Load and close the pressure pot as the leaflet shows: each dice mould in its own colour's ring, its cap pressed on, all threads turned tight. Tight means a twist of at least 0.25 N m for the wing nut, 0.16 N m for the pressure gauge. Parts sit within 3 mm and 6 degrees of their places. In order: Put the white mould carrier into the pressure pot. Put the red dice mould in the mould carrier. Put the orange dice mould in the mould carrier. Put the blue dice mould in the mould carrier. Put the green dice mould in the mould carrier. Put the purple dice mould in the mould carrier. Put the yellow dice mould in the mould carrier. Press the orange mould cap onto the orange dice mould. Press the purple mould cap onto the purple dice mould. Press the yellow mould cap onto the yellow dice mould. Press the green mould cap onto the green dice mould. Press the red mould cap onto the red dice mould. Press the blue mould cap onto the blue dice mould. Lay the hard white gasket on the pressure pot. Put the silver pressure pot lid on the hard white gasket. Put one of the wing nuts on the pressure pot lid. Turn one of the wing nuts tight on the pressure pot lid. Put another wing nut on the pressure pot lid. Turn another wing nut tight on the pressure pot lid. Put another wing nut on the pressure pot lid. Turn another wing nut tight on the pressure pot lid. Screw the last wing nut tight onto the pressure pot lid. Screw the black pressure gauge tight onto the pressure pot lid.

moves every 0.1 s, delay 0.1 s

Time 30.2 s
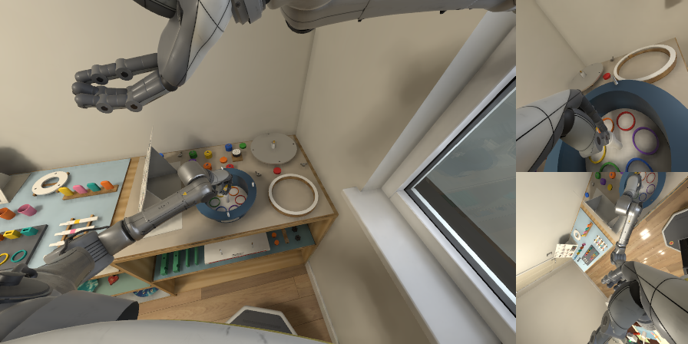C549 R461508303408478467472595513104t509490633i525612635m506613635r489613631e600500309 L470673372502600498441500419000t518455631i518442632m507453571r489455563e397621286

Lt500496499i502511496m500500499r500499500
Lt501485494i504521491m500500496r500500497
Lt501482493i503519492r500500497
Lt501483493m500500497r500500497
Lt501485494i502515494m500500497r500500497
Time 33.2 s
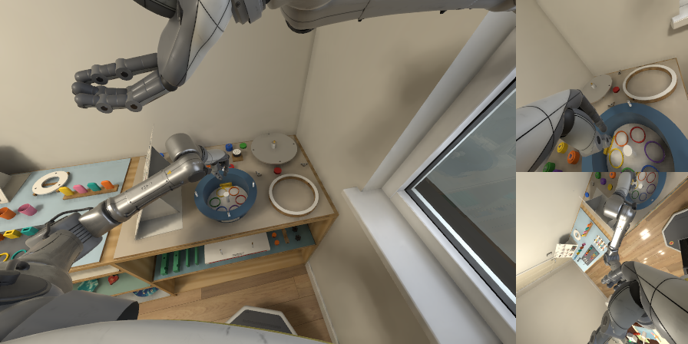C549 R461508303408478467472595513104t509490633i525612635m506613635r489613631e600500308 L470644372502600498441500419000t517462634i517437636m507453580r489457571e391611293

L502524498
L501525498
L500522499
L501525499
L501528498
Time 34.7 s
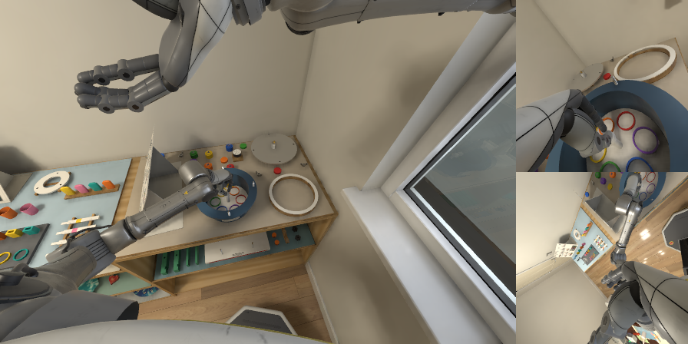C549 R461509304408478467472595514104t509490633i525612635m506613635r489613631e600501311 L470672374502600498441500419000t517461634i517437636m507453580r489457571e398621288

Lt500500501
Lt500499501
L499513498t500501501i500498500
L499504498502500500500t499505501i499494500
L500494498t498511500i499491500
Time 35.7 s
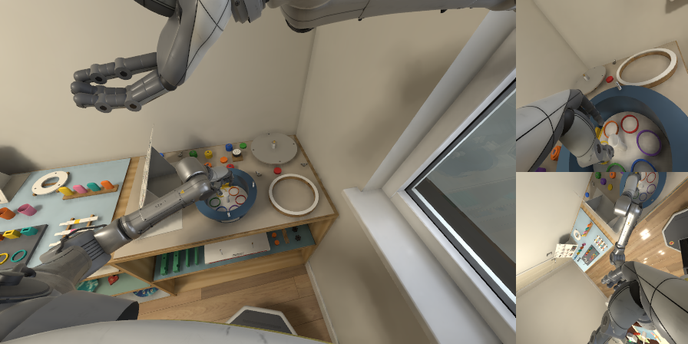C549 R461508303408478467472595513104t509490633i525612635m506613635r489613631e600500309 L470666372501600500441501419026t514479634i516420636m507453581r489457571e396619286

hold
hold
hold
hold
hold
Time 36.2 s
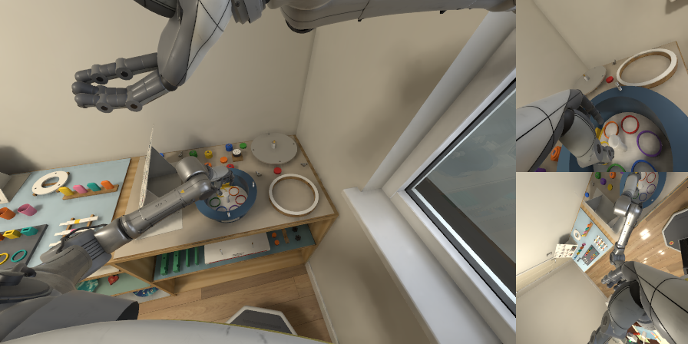C549 R461508303408478467472595513104t509490633i525612635m506613635r489613631e600500308 L470666372501600500441501419028t513480634i516419636m507453581r489457571e396619286

hold
L501510498t501496500i500502500
L501521497t501492500i500506500
L500523497t502490500i500509500
L500518498t502489500i500510500
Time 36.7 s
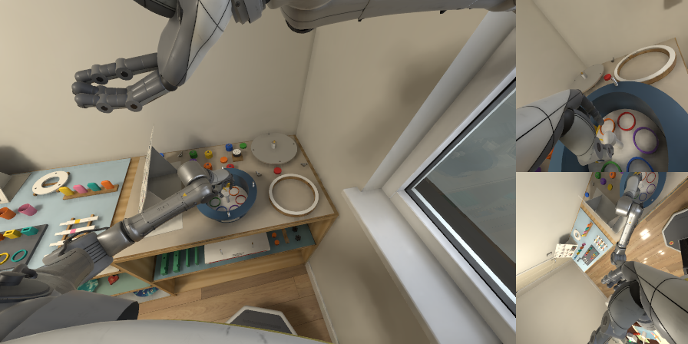C549 R461508303408478467472595513104t509490633i525612635m506613635r489613631e600500308 L470672371501600500441501419020t514475634i516423636m507453581r489457571e397621285

L501510498t502490500i501511500
L501503499t500499500i500506500
Lt500499499i500502499
Lt501488497i501510497m500500498r500500499
Lt502478493i503519493m500500496r500500497
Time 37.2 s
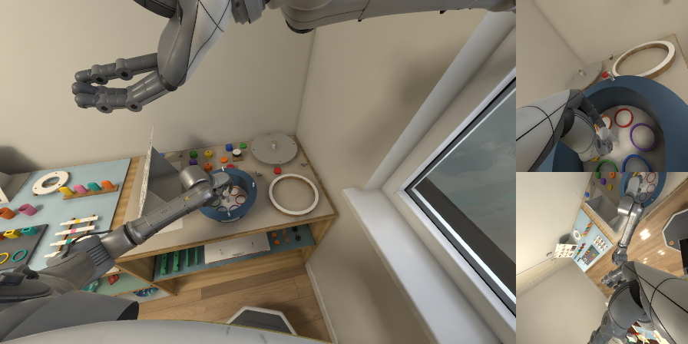C549 R461508303408478467472595513104t509490633i525612635m506613635r489613631e600500309 L470676372501600500441501419011t515470635i516432636m507453581r489457571e398622284

Lt503471490i504525490r500500497
Lt503472490m500500497r500500497
Lt503473490m500500497r500500497
Lt503473490m500500497r500500497
L501497499t503473491m500500497r500500497
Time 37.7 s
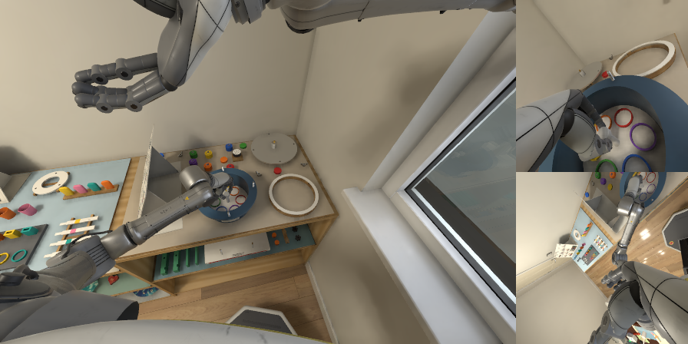C549 R461508303408478467472595513104t509490633i525612635m506613635r489613631e600500309 L470676372501600500441501419009t516468634i516433635m507452575r489457566e398622284

L501496499500499500500t502474491m500500497r500499497
L501496500500494500500t503473490m500500497r500499497
L500497500500491500500t503473490m500500497r500499497
L500497499501493500500t503473490m500500497r500499498
L501498499t502473491m499499497r500499499
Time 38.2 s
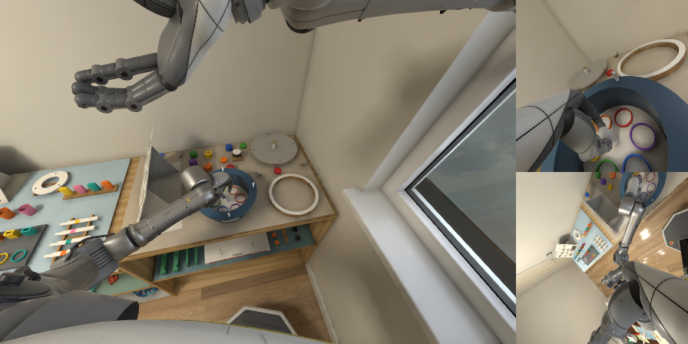C549 R461508303408478467472595513104t509490633i525612635m506613635r489613631e600500308 L469675372501600500449501414009t516468634i516433635m508452570r489455561e400625281

Lt502473491r500498499
Lt502473490
Lt502473490
Lt502473490
Lt502473490
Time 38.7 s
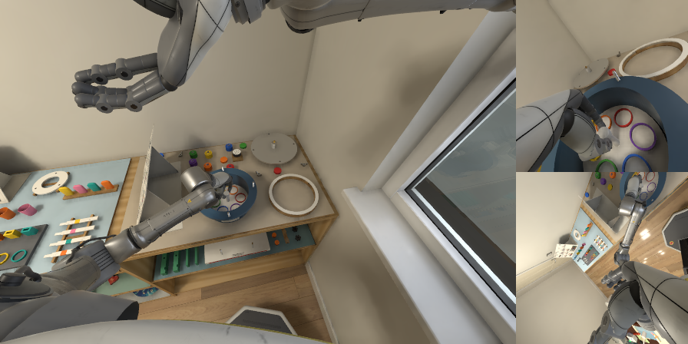C549 R461508303408478467472595513104t509490633i525612635m506613635r489613631e600500308 L470675372501600501449501414009t516468634i516433635m507451568r489453560e401625281

Lt502473490
Lt502473490
Lt502474491
Lt502474491
L501499499t502473490
L501500499500501500500t502473490
L501501499t502473490
Lt502474490
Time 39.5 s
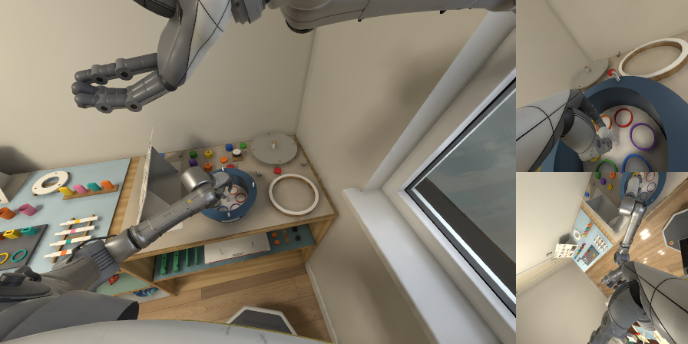C549 R461508303408478467472595513104t509490633i525612635m506613635r489613631e600500308 L470676372501600501449501414009t516468634i516433635m507451568r489453560e401625281

L501500498t502473490
Lt502474491
Lt502474491
Lt502474491
Lt502474491
Lt502474490
Lt501480494i503519494
Lt500493498i501507498
Lt500501500i500500499
L501499499i500500499
Lt500501500i500499500
hold
Lt500502500i500498500
Lt499505500i500496500m500501503r500501503
Li500496500m500500505r500501506
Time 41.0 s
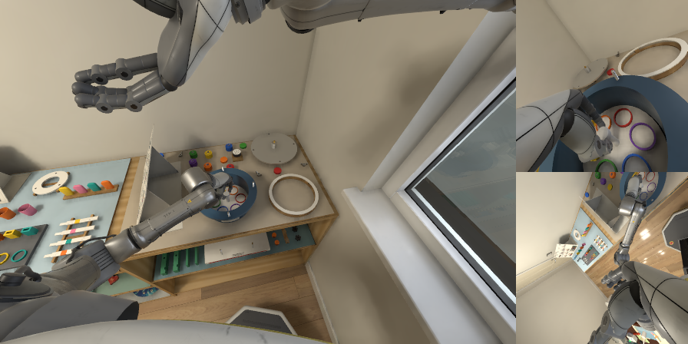C549 R461508303408478467472595513104t509490633i525612635m506613635r489613631e600500309 L470676372501600501448501414013t515470634i516429635m507451568r489453560e401625281

Lt500502500m500501508r500501506
Lr500501506
Lm500499504r500502505
Lm500500502
Lm500500502r500501502
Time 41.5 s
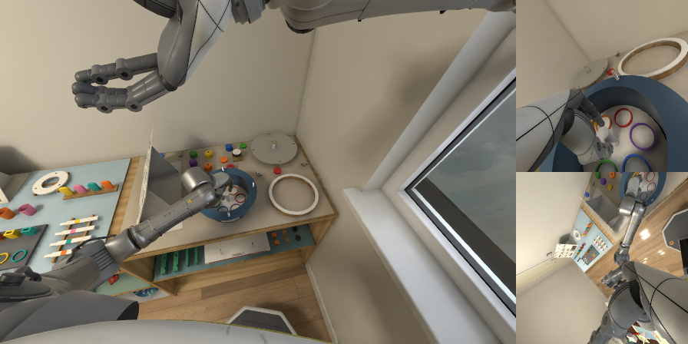C549 R461508303408478467472595513104t509490633i525612635m506613635r489613631e600500309 L470676372501600501448501414019t515474634i516425635m507453576r489456569e401625281

Lm500500502
L501497499t500502500i500498500m500500502
L500488503500499500500t499505500i500495500m500500502
L500477510500497501500t499508500i500492500
L500472523500493501500t499510500i500490500
L499472536500490500500t498510500i499490500
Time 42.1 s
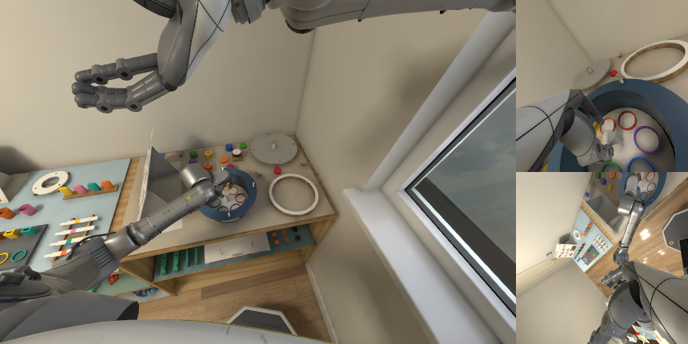C549 R461508303408478467472595513104t509490633i525612635m506613635r489613631e600500309 L470671374501600501450501413026t514479634i517420635m507453580r489457571e401624284

L499476543500488500500i500493500
L498480546500487501500
L498482546500487501500
L498482547501486501500
L499484547501486501500
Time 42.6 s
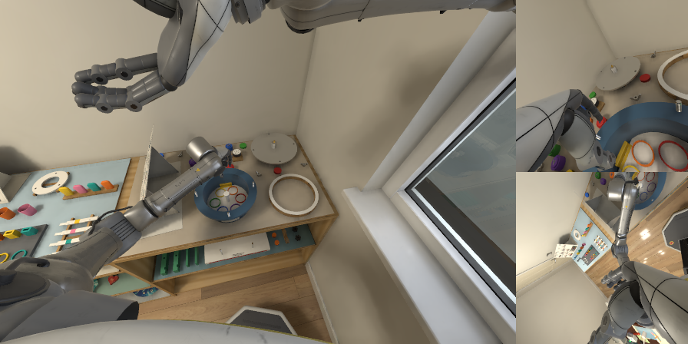C549 R461508303408478467472595513104t509490633i525612635m506613635r489613631e600500308 L468659397501600500470500404041t512488634i516410635m507453580r489457571e411619300

L499489545501487501500
L499508535501490501500
L499530525501493501500
L499542518502494501500
L499544514502495500500
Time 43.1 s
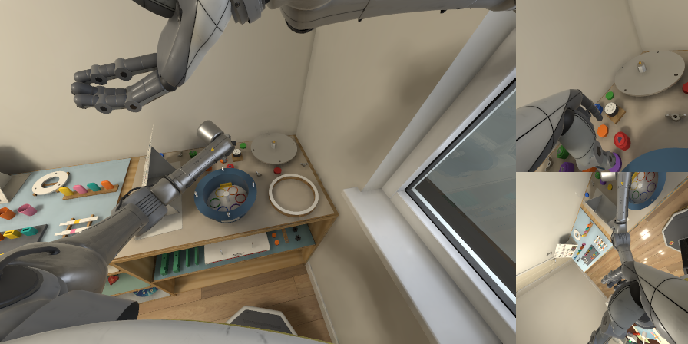C549 R461508303408478467472595513104t509490633i525612635m506613635r489613631e600500308 L467664420500600499492499400041t512488634i516409635m507453580r489457571e430613315

L500536508
L500526501
L500513498
hold
hold
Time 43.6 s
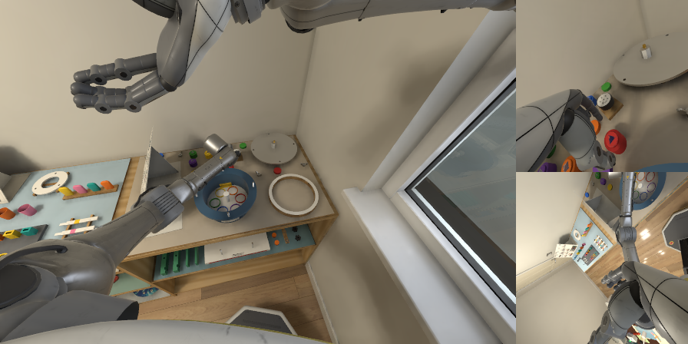C549 R461508302408478467472595513104t509490633i525612635m506613635r489613631e600500308 L467678424500600500495500400041t512488634i516410635m507453580r489457571e436613315

hold
hold
hold
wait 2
L501508499t501496500i500504500
L501518499t502492500i500507500
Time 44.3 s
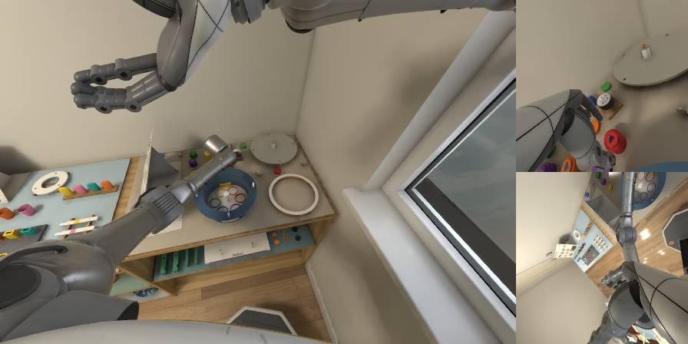C549 R461508302408478467472595513104t509490633i525612635m506613635r489613631e600500308 L467679424500600500495500400041t512488634i516410635m507453580r489457571e437614315

L501519499t502490500i500510500
L501516499t502492500i500510500
L501509498t501493500i500510500
L500502498500499501500t499503500i500501500
Lt499499499i500503499m500500499r500500499
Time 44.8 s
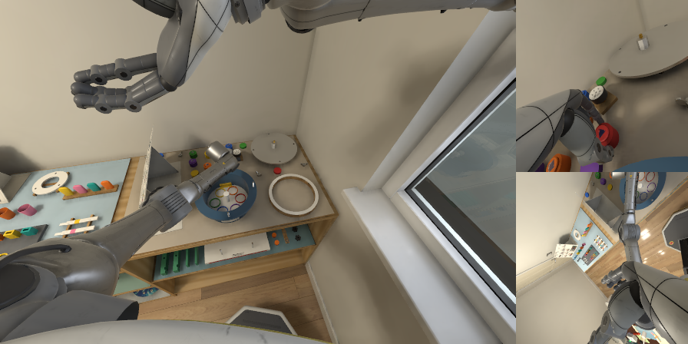C549 R461508303408478467472595513104t509490633i525612635m506613635r489613631e600500308 L467688424500600500495500400024t514478634i517423636m507453580r489457571e442613316

L500498498500500500500t500493498i501507498m500500496r500500497
Lt501486497i501514497r500500497
Lt501487498m500500497r500500497
Lt500488498m500500497r500500497
Lt500488498m500500497r500500497
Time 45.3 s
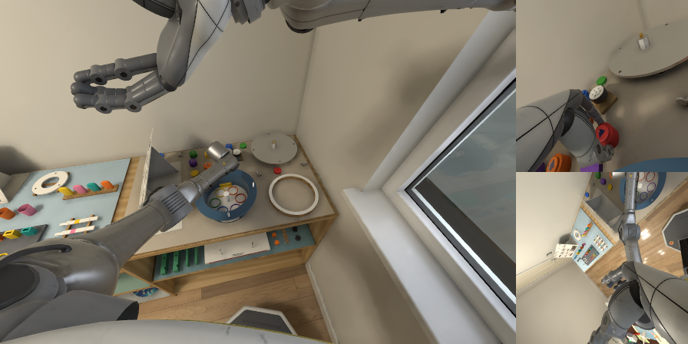C549 R461508302408478467472595513104t509490633i525612635m506613635r489613631e600500308 L467688424500600500496500400022t514477634i516425635m507453576r489457568e442613316

Lt500488498m500500497r500500497
Lt500488498m500500497r500499497
L500498498t500488498m500500497r500499497
Lt500488498m500500497
Lt500488498m500499497r500499498
